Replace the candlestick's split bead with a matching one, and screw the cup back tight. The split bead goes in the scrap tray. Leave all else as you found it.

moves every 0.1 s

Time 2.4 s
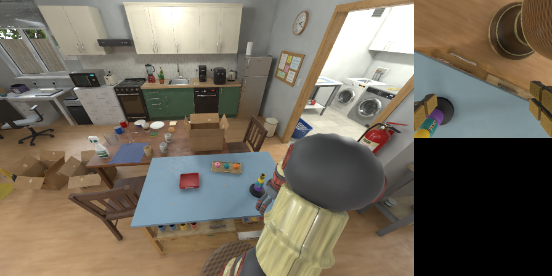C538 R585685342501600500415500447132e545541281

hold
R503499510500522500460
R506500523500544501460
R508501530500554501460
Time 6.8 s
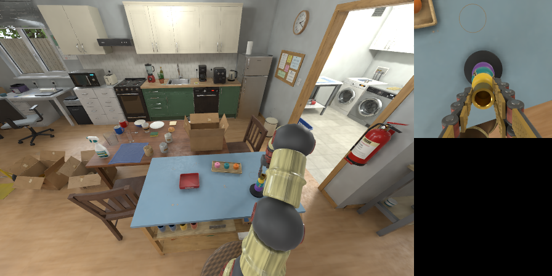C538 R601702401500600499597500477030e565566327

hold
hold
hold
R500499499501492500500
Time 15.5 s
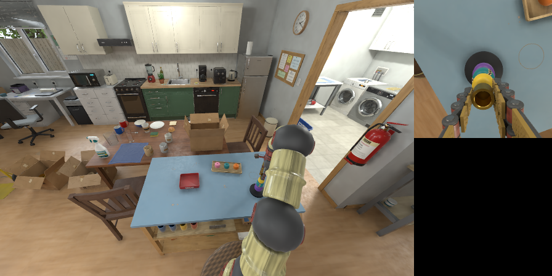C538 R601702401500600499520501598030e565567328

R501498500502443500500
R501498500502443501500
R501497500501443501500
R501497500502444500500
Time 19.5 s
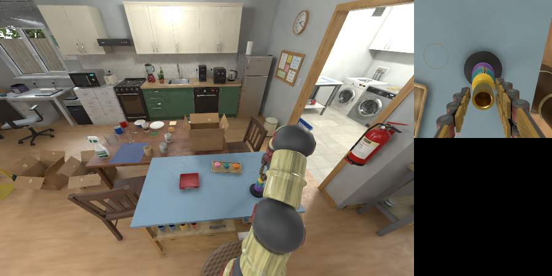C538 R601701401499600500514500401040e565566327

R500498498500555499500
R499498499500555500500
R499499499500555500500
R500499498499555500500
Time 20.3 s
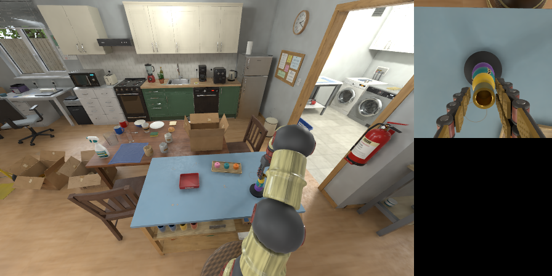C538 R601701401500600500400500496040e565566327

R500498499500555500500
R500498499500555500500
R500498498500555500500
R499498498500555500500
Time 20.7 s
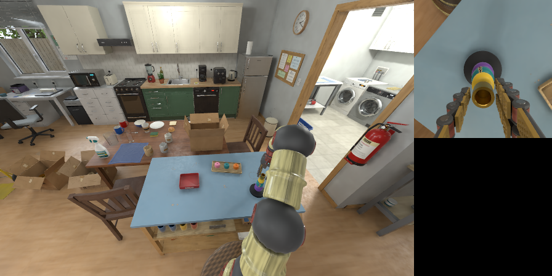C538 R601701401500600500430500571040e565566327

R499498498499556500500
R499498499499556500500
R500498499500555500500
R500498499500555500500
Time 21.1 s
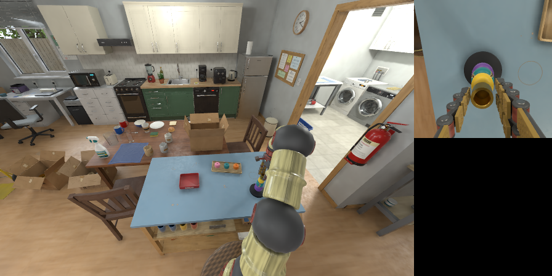C538 R601701401500600500506500600040e565566327

R500498498500555500500
R500498498500555499500
R499498499500556499500
R499498499500556500500
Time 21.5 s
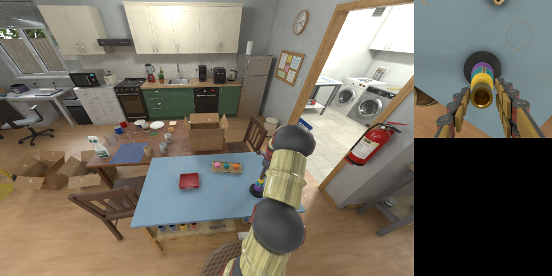C538 R601701401500600500578500562040e564566327

R500498499500555500460
R500498499500555500500
R499498498500552500500
R499498498500532500500
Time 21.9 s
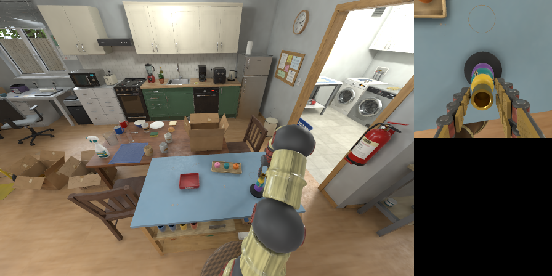C538 R601701401500600500599500486040e565566327

R500498499500507500500
R500499499500479500500
R500499498500456500500
R500499498501446500500
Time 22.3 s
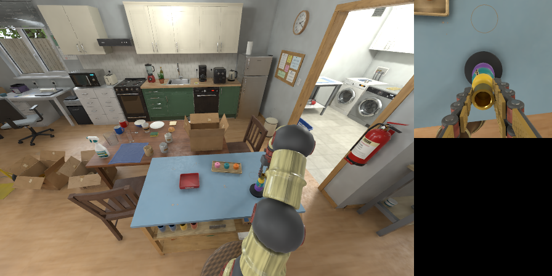C538 R601701402500600500600500509031e565566327

R501499498501444500500
R501499498500444500500
R501499499500444500500
R501499499500444500500
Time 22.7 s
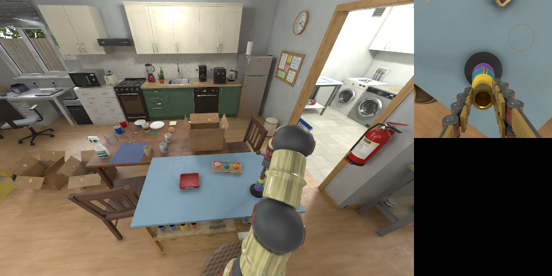C538 R601701402500600500560500580030e565566327

R502499499501444500500
R502499499501444500500
R502499499501444500500
R501499500501444500500
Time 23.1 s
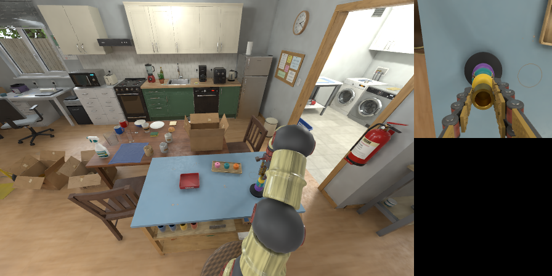C538 R601701402500600500481500598030e565566327

R501499500501444500500
R501499500501444500500
R501499500501444500500
R501499500501444500500
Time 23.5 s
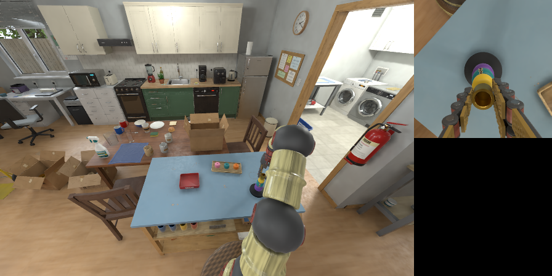C538 R601701402500600499414501552030e565567328

R501499500502444500500
R501499500501444501500
R500499501501444501500
R500499500501444501500
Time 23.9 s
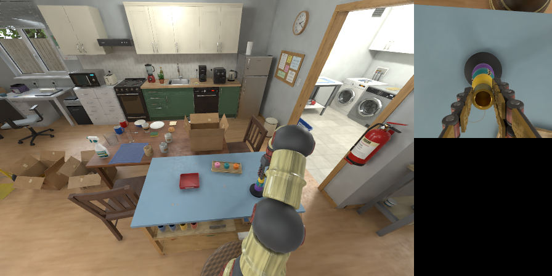C538 R601701402500600499404500471030e565566328

R500499500501444501500
R500499500501444501500
R500499500501444501500
R500499499500444501500
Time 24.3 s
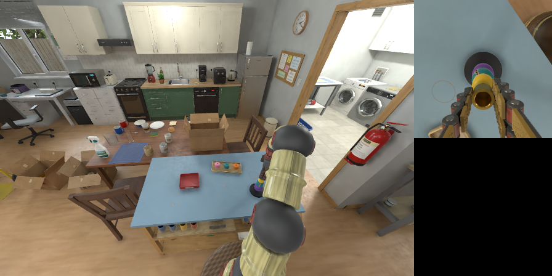C538 R601701402501600500458500409030e565566327

R500498499500444501500
R500498499500445501500
R500498499500445501500
R500498499500444500500
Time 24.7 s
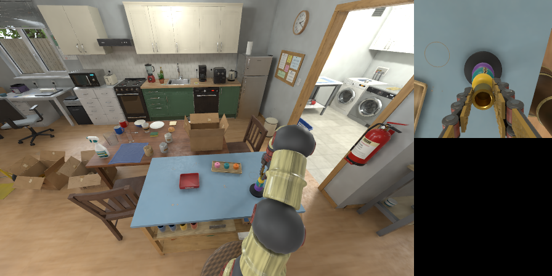C538 R601701402500600500538500408030e565566327

R500498499500448500510
R500498498500468500500
R500498498500488500500
hold
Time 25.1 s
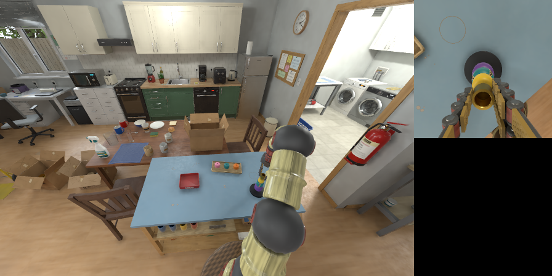C538 R601701402500600499578500437030e565566327

hold
hold
hold
hold
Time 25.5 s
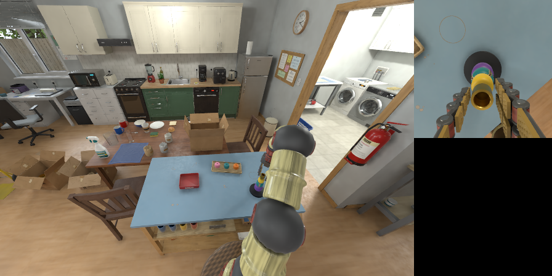C538 R601701402500600499578500438040e565566327

hold
R499499499500524500500
R500499499500547500500
R500498498500555499500
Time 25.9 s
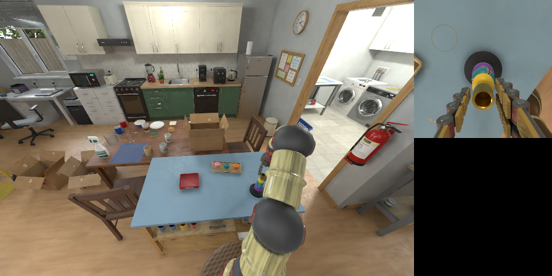C538 R601701402499600500553500415040e565567327

R500498498500555499500
R499498498500555500500
R499498499500555500500
R500498499500555500500
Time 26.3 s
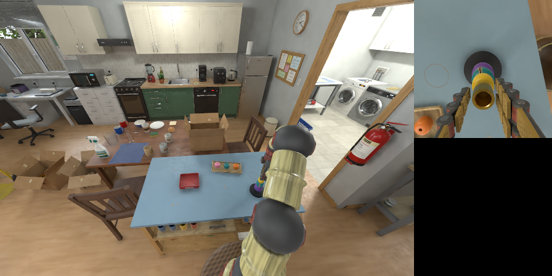C538 R601701402500600500473500404040e565566327

R500498499500555500500
R500498498500556500500
R499498498499556500500
R499498499499555500500
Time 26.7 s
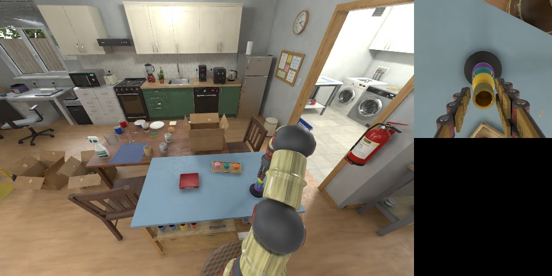C538 R601701401500600500415500447040e565566326

R500498499500555500500
R500498498500555500500
R499498498500555500500
R499498499500556500500
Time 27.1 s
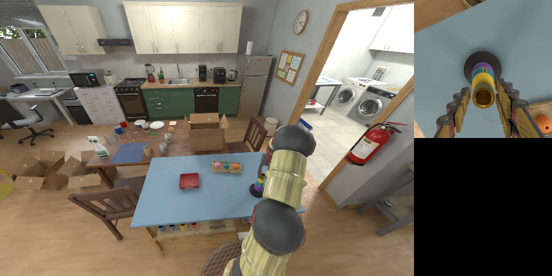C538 R601701402500600500407500537040e564566326

R500498499499556500500
R500498498499555500500
R499499498500555500500
R499499498500555500500
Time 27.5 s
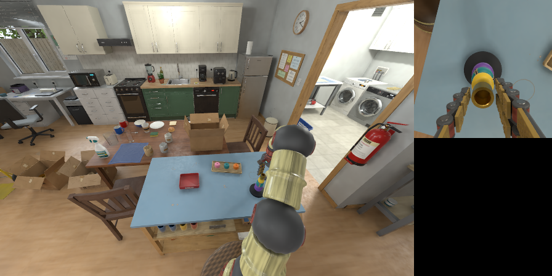C538 R601701401500600500465500594040e564566326

R500498499500555500500
R500497499500555499500
R499498498499556500500
R499498498500556500500
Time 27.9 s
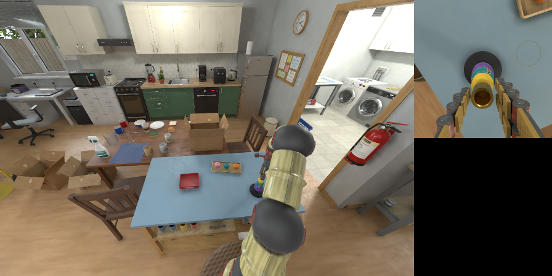C538 R601701402500600500536500593040e564566327

R500498499500555500500
R499498498500555500500
R499498498500555500460
R499498499500555500500
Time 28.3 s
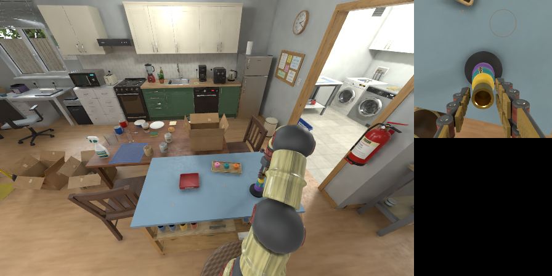C538 R601701401500600500597500526040e564566326

R500498499499552500500
R500499499499533500500
R500499498500508499500
R499498498501478499500
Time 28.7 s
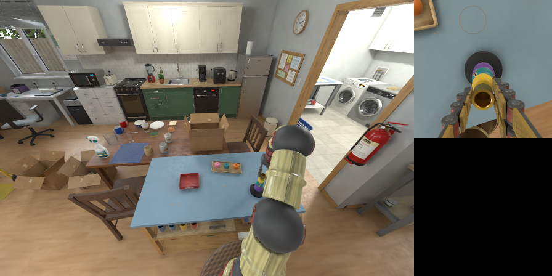C538 R601701402500600500597500478031e564566327

R499498498501455500500
R499498498500446500500
R500498498500445500500
R500498498500445501500
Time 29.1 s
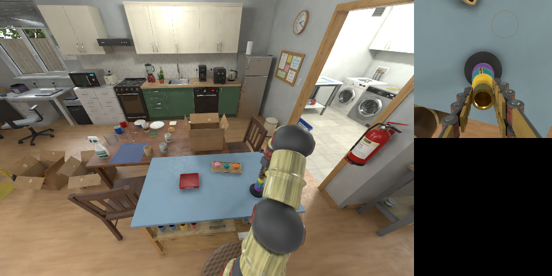C538 R601701402500600500587500549031e564566326

R500498498500445500500
R500498498500444500500
R501498498500444501500
R501498499500445501500
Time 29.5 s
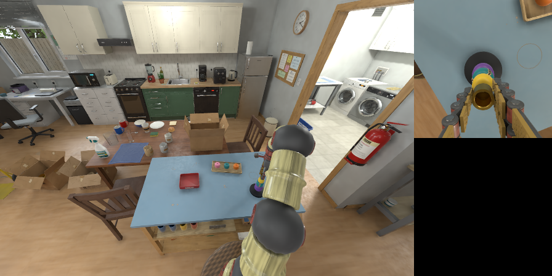C538 R601701401500600500522500598030e564566326

R501498499500445500500
R501498499500444500500
R501498499501444500500
R501498500501445500500
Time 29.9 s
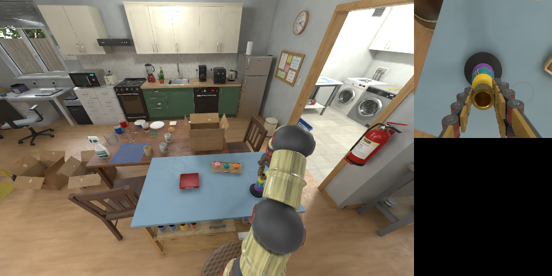C538 R601701401500600500451500587030e565566327

R501498500501445500500
R500498500501444500500
R500498500501444500500
R500497500501445501500
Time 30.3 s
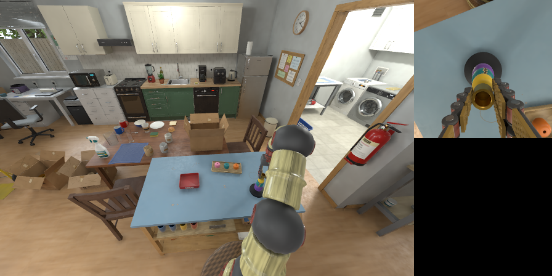C538 R601701401501600500401501512030e564566327

R500497500501445501500
R500497500501445501500
R499497500501444501500
R499497500501444501500
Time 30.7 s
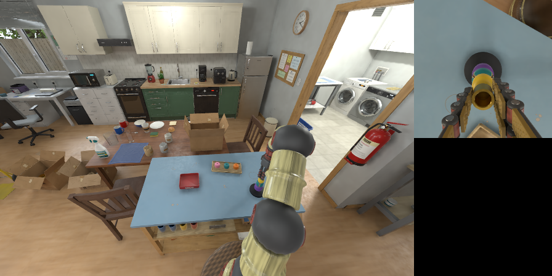C538 R601701401501600500418501443030e564566327

R499497500500445501500
R499497500500445501500
R499497500500444501500
R499497499500444501500
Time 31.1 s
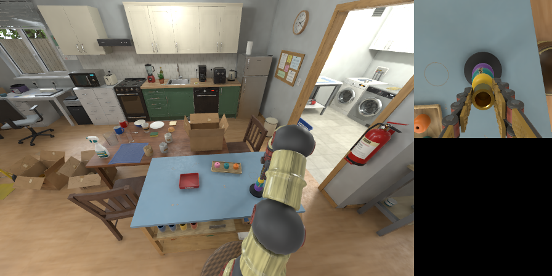C538 R601701402501600500498500400030e564566326

R499497499500445501500
R498497499500445501500
R498497499500448501510
R499497499500468501500
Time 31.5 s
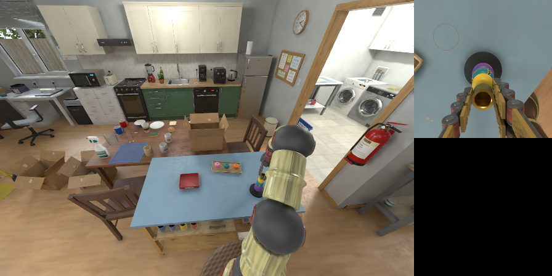C538 R601701401500600500571500430030e564566326

R499497498500489501500
hold
hold
R500498499500500500500
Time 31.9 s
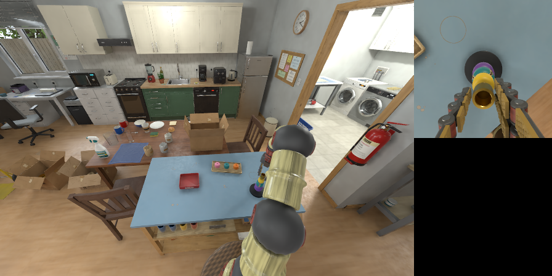C538 R601700401500600500578500437040e564566326

R500499499
hold
hold
R499498498500523500500
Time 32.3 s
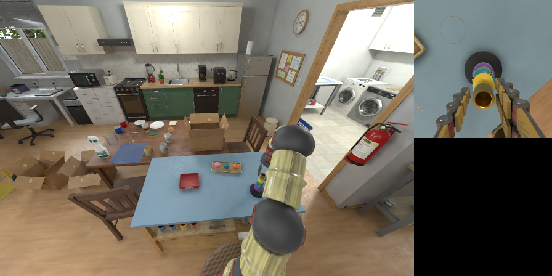C538 R601700402500600500578500437040e564566326

R499498498500545500500
R500498498500553500500
R500498498500553500500
R500498499500554500500
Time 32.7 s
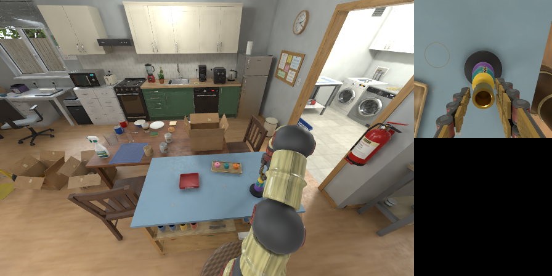C538 R601700401500600500516500401040e564566326

R500498499499554500500
R500498499499554500500
R500498498500553500500
R500499498500553499500
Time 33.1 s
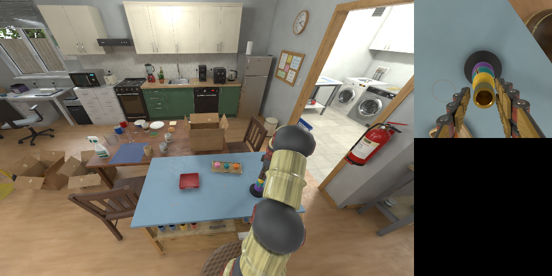C538 R601700402499600500439500420040e564566326

R500498498500554499500
R499498499500554500500
R499498499500554500500
R500498499500553500500
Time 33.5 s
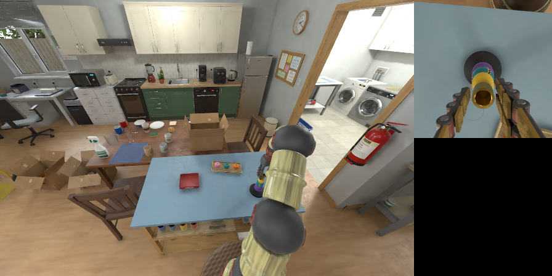C538 R601700402500600500402500479040e564566326

R500498498500553500500
R500498498500554500500
R500498498500554500500
R500498499500554500500
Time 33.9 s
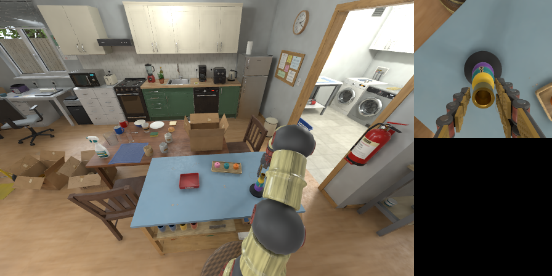C538 R601700401500600500424500565040e564566326

R500498499500554500500
R500498499500553500500
R499498498500553500500
R499498498500554500500
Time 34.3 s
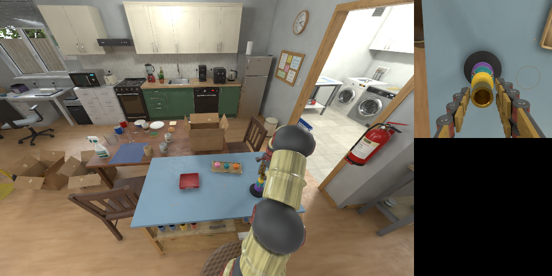C538 R601700402500600500494500600040e564566326

R499498498500554500500
R500498498500554500500
R500498499500554500460
R500498499500553500500
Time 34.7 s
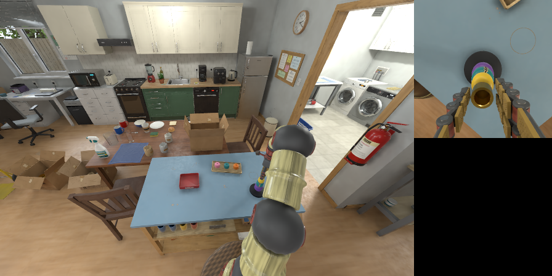C538 R601700402500600500569500573040e564566326

R500498498500549500500
R499499498500531500500
R499498498500508500500
R500498499500479500500
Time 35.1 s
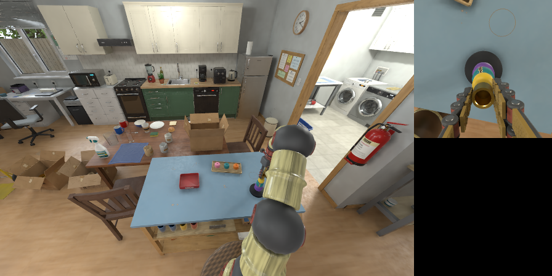C538 R601700401500600500594500535031e565566327

R501498500500456500500
R501498499501446500500
R501498499501444500500
R501498500501444500500
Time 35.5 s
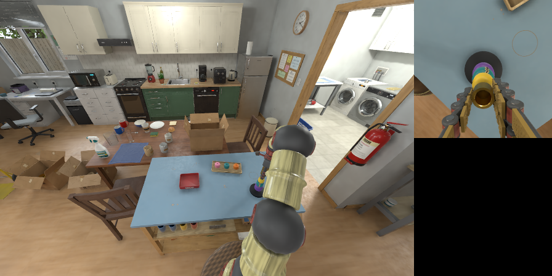C538 R601700401500600500556500583030e565566327

R501498499501444500500
R501498499501444500500
R500498499501444500500
R500498499501443500500
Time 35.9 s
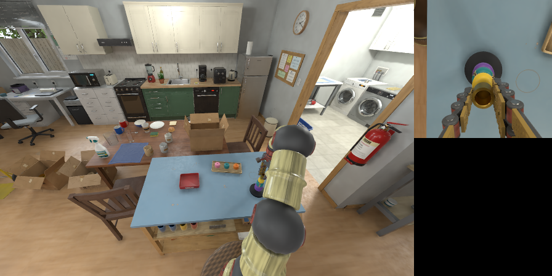C538 R601700401500600500467501595030e565566327

R500498499501443500500
R500498499501444500500
R501498499501444501500
R501498499501444501500
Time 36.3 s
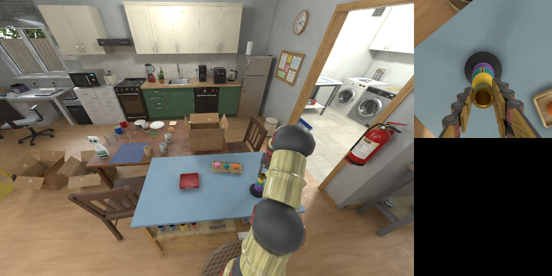C538 R601700402500600500408501539030e565566327

R500498499501445501500
R500498499501445500500
R500498499501448499500
R500497499501468499500
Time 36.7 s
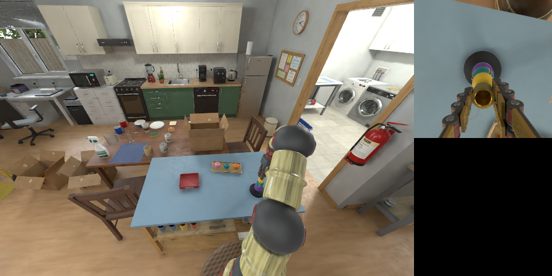C538 R601700402500600500408500460030e565566326

R500495499500488500500
hold
hold
hold
